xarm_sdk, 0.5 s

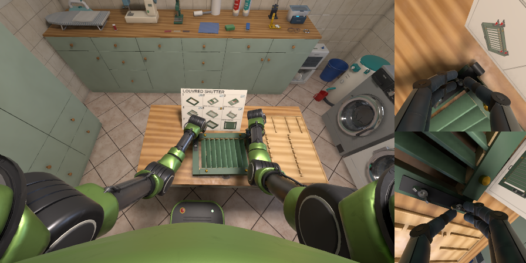R 587 -354 68, 28 -3 -96, 77 60 21, 11, tips 0 -15 145, 12 14 147, -12 13 146. L 580 23 70, 0 28 -96, 70 -69 -20, 11, tips 0 15 145, 12 -13 147, -12 -14 146. Base. Camera 101 -1 965, 49 1 -87, 2 -100 0
right.set_servo_cartesian([587.2, -353.5, 68.2, 167.9, 11.1, 125.7])
right.set_gripper_position(76)
right.move_thumb(0.0, -14.9, 145.2)
right.move_index(11.5, 13.9, 146.6)
right.move_middle(-11.5, 13.1, 146.3)
left.set_servo_cartesian([580.0, 22.8, 69.8, -168.3, -11.2, 42.9])
left.set_gripper_position(75)
left.move_thumb(0.0, 14.7, 145.3)
left.move_index(11.5, -13.3, 146.6)
left.move_middle(-11.5, -13.6, 146.2)
base.move(0.0, 0.0, 0.0)

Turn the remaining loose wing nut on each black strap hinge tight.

right.set_servo_cartesian([583.0, -352.9, 66.7, 167.9, 11.2, 63.1])
right.move_thumb(0.0, -14.1, 144.8)
right.move_middle(-11.5, 12.6, 146.4)
left.set_servo_cartesian([580.4, 19.1, 67.8, -168.3, -11.2, -19.8])
left.move_index(11.5, -13.1, 146.8)
left.move_middle(-11.5, -13.5, 147.1)
